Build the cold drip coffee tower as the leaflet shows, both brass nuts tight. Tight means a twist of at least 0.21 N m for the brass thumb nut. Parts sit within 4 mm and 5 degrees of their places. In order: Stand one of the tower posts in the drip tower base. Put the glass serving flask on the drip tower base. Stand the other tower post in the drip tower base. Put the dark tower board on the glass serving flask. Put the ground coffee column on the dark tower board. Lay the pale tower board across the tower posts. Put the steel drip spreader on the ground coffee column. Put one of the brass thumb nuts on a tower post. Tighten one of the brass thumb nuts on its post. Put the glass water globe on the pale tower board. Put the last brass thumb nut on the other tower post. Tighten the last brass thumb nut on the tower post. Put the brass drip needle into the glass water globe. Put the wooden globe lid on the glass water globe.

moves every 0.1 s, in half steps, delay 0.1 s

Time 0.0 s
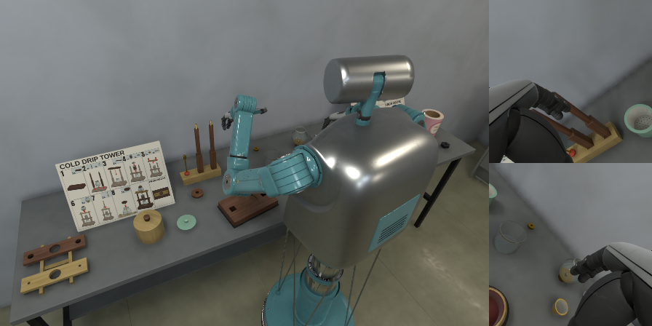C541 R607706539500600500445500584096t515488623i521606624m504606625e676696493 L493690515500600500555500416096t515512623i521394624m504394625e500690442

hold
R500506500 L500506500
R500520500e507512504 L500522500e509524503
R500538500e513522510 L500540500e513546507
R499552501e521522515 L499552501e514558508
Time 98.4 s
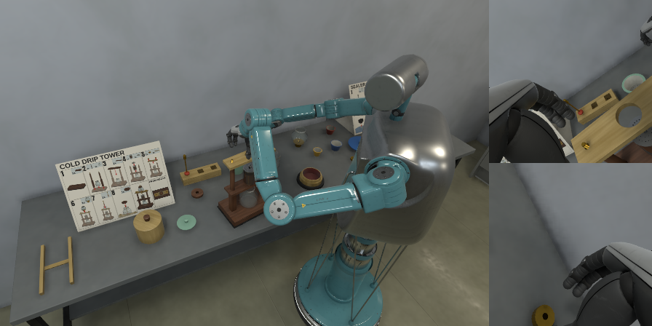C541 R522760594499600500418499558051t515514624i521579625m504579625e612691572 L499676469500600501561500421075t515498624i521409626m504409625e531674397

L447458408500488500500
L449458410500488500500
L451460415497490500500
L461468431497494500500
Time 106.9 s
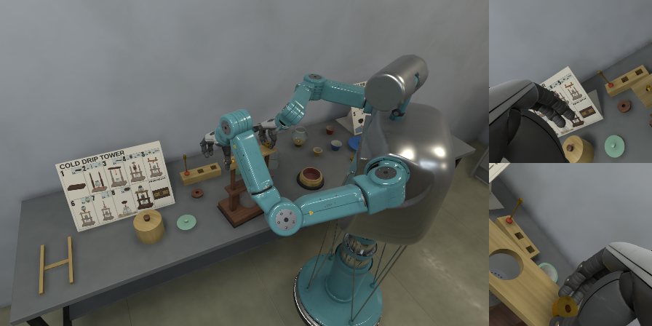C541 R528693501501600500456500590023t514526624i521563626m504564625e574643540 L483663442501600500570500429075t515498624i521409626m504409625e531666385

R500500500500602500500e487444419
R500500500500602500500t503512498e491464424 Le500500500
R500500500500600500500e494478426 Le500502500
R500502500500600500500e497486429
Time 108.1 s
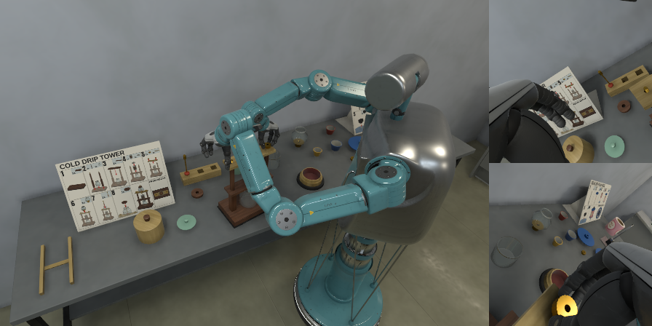C541 R528692502500600500573500568024t515525625i522563626m503565626e571634516 L483663442501600500570500429075t515498624i521409626m504409625e531665385

R500502500t500499500i500501500m500501500
R500502500500498500500
R500502500500496500500t500499500i500502500m500502500
R500502500500488500500t500498500i500502500m500503500
R500504500500474500500t500495500i500507500m500507500e501496513
R501504501501440499500t500496500i500507500e502500535
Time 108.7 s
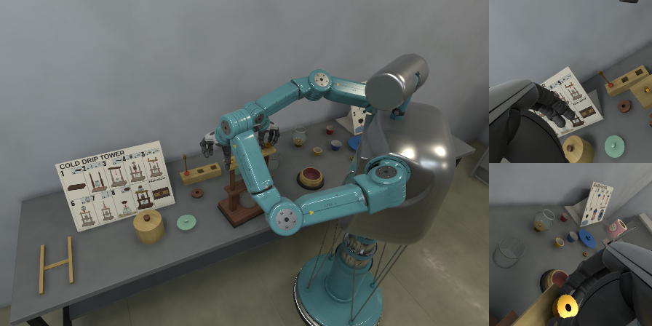C541 R528693501500600500571500571028t515524624i522566626m503567626e571634517 L483663442501600500570500429075t515498624i521409626m504409625e531665385

R501502501501406499500t500499500e502508561
R500498500500390500500m501501500e508506575
R499500499499388501500e519476569
R499498499499388501500e529446559
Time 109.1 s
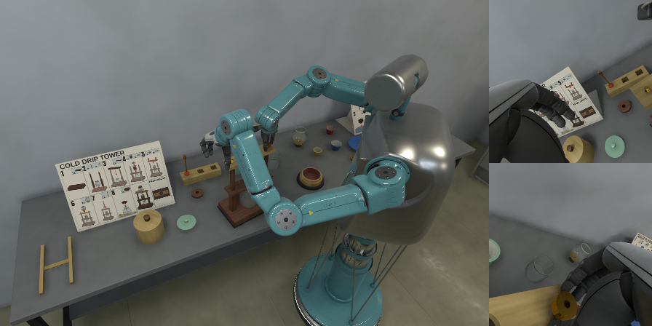C541 R528693502500600501509499600037t515521624i522573626m504573626e573633531 L483663442501600500570500429075t515498624i521409626m504409625e531666385

R500500500499386499500
R503500500500386497500
R501500501499388499500
R501500501500388500500
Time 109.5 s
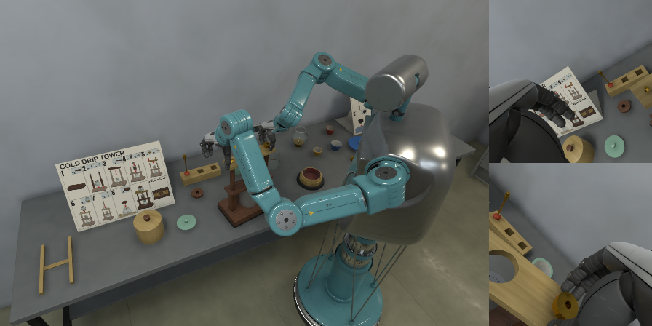C541 R528693501500600501433500575037t515521624i522573626m504573626e581627547 L483663442501600500570500429075t515498624i521409626m504409625e531666385

R500500500500388500500e551512593
R500500500499386499500
R500502500499388499500e551524576
R500502503499398499500
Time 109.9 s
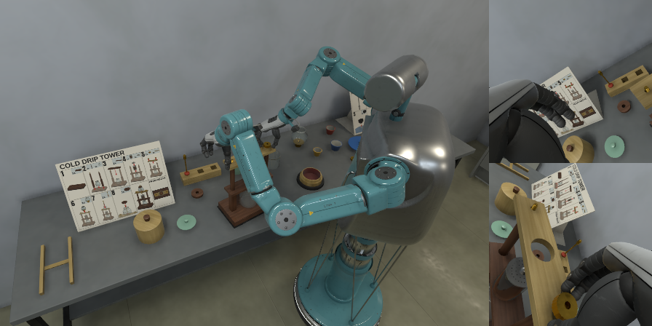C541 R528693501500600501401500512037t515521624i522573626m504573626e589629560 L483663442501600500570500429075t515498624i521409626m504409625e531666385

R499500501499408499500
R499500501497414500500
R499502501497418500500e502536516
R497502503499418499500e493538504
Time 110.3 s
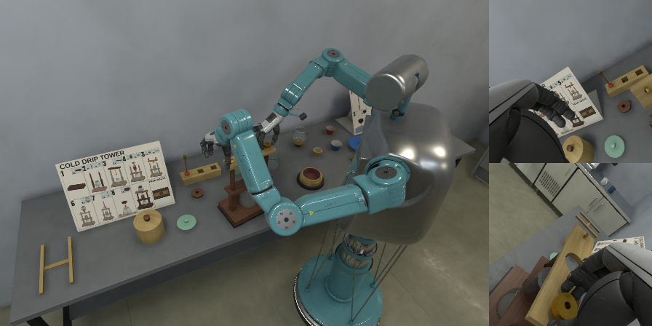C541 R528693501500600501416501446037t515521624i522573626m504573626e595635569 L483663442501600500570500429075t515498624i521409626m504409625e531666385

R497500500501414499500
R499500499500408500500
R500502500499400499500e456544459
R500502500500392500500
